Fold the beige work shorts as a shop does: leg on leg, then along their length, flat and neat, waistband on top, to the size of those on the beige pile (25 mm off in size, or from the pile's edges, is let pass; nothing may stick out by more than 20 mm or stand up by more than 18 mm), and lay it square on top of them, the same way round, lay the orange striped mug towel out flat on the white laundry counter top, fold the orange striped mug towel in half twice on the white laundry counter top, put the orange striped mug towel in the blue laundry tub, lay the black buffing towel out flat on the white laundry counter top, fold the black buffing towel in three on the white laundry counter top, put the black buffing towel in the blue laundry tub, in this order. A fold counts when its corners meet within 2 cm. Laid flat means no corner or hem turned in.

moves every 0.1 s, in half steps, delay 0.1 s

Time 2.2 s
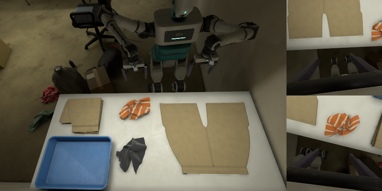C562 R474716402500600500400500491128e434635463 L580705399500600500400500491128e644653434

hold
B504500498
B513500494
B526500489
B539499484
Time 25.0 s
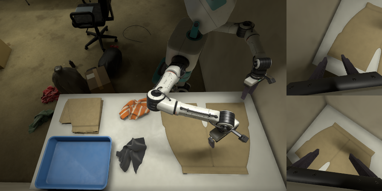C562 R595712293532594493417524449128e505656327 L661729368514597478415500448060e655668458

R499532448508524487500e491562484
R509536456509522488500e502560483
R518540461509520488500e510562483
R529540468507516490500e520560480
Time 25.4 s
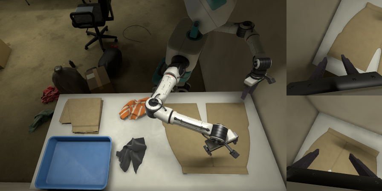C562 R595719282541591492413536467128e503669324 L661729368514597478415500448060e655668458

R539536476507514492500e530554477
R548534481505512494500
R558528484504510495500
R563520488500506497500e551530482 Le498500501
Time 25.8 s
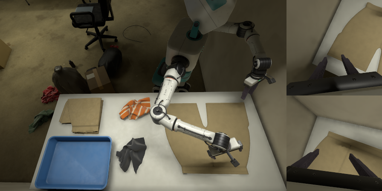C562 R605727277546589493413543478128e509682320 L661729368514597478415500448060e655668458

R567512490498504497500e552514483
R578502491493504498500e561506482
R575498497493504500500e564502485
R563498501495504506500e562494489
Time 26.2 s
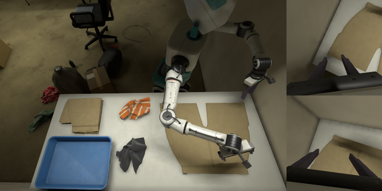C562 R620729275546588490412544480128e522687316 L661729368514597478415500448060e655668458

R550500507496502511500e563486491
R538504511496502518500e562480493
R526504511495504524500e562474499 Le500502500
R516498508492506523500e558470501
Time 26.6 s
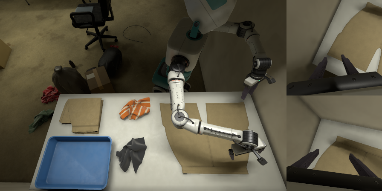C562 R630730277536592487408533481128e536684314 L661729368514597478415500448060e655668458

R507490502491508522500e552468503
R502484499491508522500e543462508
R498476494488508521500e542466509
R498472491488508517500e534468509
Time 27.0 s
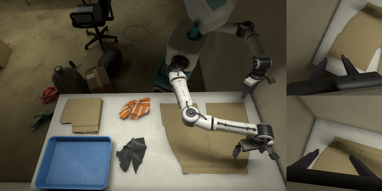C562 R632727277519596479402516484128e548677314 L661729368514597478415500448060e655668458

R496472491488508514500e527468510
R494470489488508511500e524470509
R493472490490506510500e519476508
R494478492492506509500e516480508
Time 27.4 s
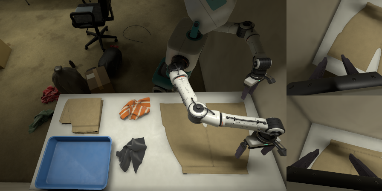C562 R631721275507595470401504489128e555670316 L661729368514597478415500448060e655668458

R495484494494504505500
R498490497497502502500
R499496498
hold
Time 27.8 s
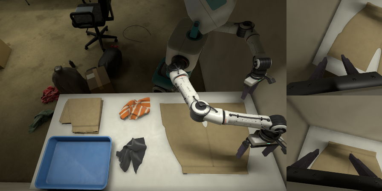C562 R630718274503594466400500492128e557667317 L661729368514597478415500448060e655668458

hold
R502512493500500500491 L502508499500502500500
R505528484500502500474 L503516498500506500500
R509544476500504500500 L506526495501510502500
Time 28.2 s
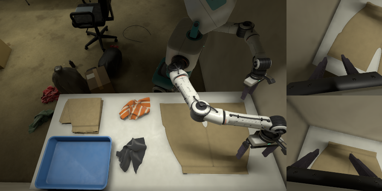C562 R630718273503594466400500492128e557667318 L661729368514597478414500449060e655668458

R510552473500506500460 L509534496503512500497
R508558471500506500460 L506540495503512500500
R508560471497504500461 L506542495501512502500
R508560474497504500500 L507544492501512502500
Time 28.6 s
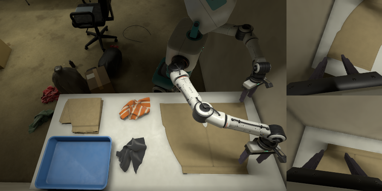C562 R632731266501594466400500497077e562672318 L663738367511597478410500457060e655673457

R508558477500506500488e525520506 L507544492501514502500
R507560480e520520507 L507546492503512500500
R508560481499502498500 L508548494503510500500
R507562482 L508550491501508502500
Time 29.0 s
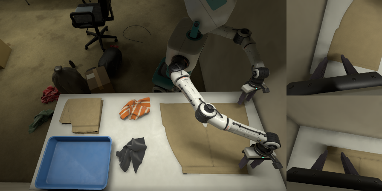C562 R634745261500594466400500500055e567677319 L664748366507598479406500466057e654679455

R505560484 L507550490500506500500
R504550489 L506542491502504499500
R502536493 L504530495
R500518497 L502516499
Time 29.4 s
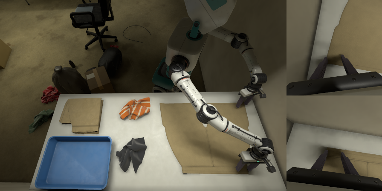C562 R635757258500594466400500500055e571683320 L666758364506598480405500470057e652685452

hold
hold
hold
R499500498
R499502498 L502502499
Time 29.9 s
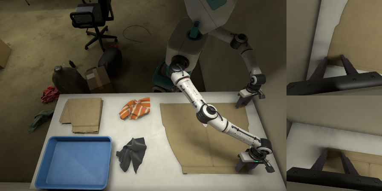C562 R635758258500594466400500500055e571685321 L666759364506598480405500470057e652686451

R499504498 L500504497
R502504499 L499506498
R502502499 L500506500
R500502500 L500504500
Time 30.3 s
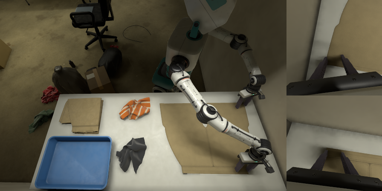C562 R635759258500594466400500500055e572685321 L666760363506598480405500470057e651686451

R500502500 L500502500
R500504497 L500502500
L502504499
R500502500 L502506499500500500497
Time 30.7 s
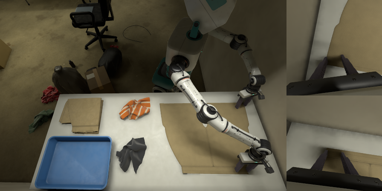C562 R635759257500594466400500500055e572685321 L666760363506598480405500470057e651687451

R500502500 L499506498
hold
R502504499 L502506499
hold
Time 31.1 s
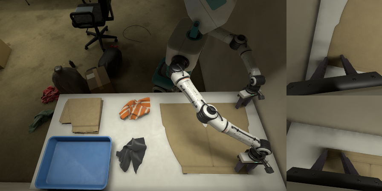C562 R635760257500594466400500500055e572686321 L666761363506598480405500470054e651687451

R500504500
R499506498 L500504500
L500506500500500500503
hold
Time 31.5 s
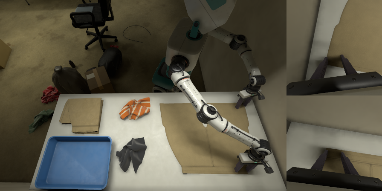C562 R635760257500594466400500500055e572686321 L666761363506598480405500470054e651687451

hold
hold
L500506500500500500497
hold
hold
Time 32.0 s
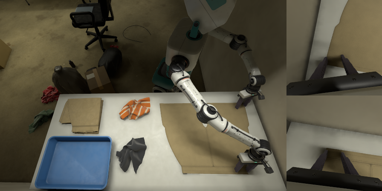C562 R635760257500594466400500500055e572686321 L666761363506598480405500470057e651687451

R500504497 L500506500500500500496
hold
R500506497 L500506500503500500503
hold
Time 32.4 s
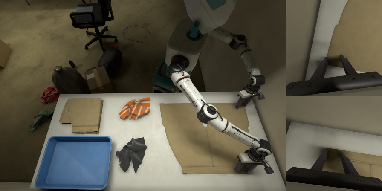C562 R635760257500594466400500500055e573686321 L666761363506598480405500470053e651687451

R499506498500500500493 L500506500500500500497
R496506498 L497506500
R493506498500500500490 L496508498500500500490
R490506497 L493508498500500500490
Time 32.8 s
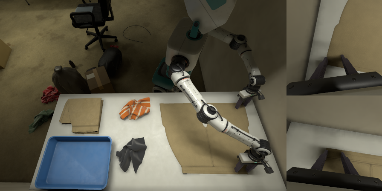C562 R634760257500594465400500500047e572686321 L666761363506598480405500470056e651687451

R493508498500500500492 L490506497500502500490
R490508497 L494508499503500500495
R493508498501502502495 L493508498503500500490
R490508497 L490508497
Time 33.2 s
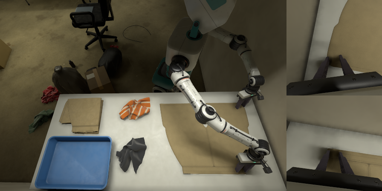C562 R633760257500594465400500500033e570686320 L664761363506598480405500470046e650687450

R490508497500500500494 L493508498500500500490
R490508497 L493508498500500500490
R490508497500500500494 L493508498500500500490
R489508496 L493508498
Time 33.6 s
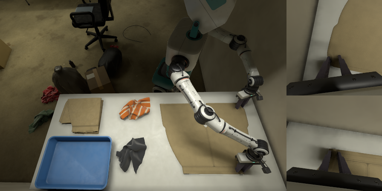C562 R632760257500594466400501501021e569686319 L663761362506598480405500470033e650687450

R489508496501500502494 L493510498501502502490
R489508496 L494508499503502500492
R490510497498500501495 L492508499503500500490
R490508497 L492510499
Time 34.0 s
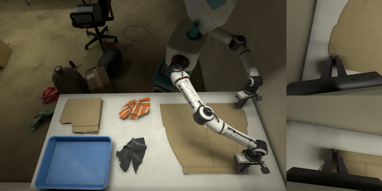C562 R630760257500594466400501500011e567686319 L662761362506598480405500470013e650687449

R489510496501502502496 L492510499500500500494
R489510496 L492508499
R489510496 L494510499
hold
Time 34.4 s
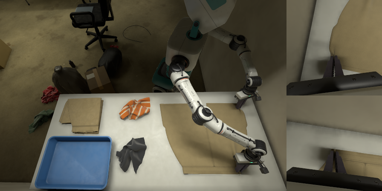C562 R629760257501594466400501501009e566685318 L660761361507598479405500470005e650687449

hold
R493508498
hold
R495510496
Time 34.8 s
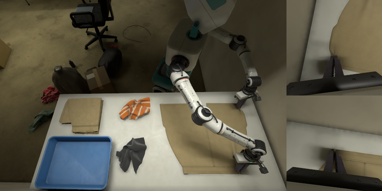C562 R629760257500594466400501501009e565685318 L660761361507598480405500470005e650687449

hold
hold
R495508496
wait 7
R496510495
hold
R495508496
hold
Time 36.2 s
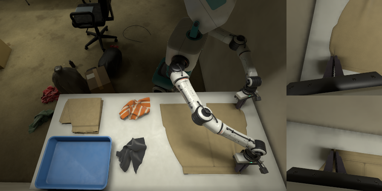C562 R629760257500594466400501501009e565685318 L660761361507598480405500470005e650687449

hold
hold
hold
hold
hold
R496510495
hold
R495508496
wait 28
R495506496 L491500502
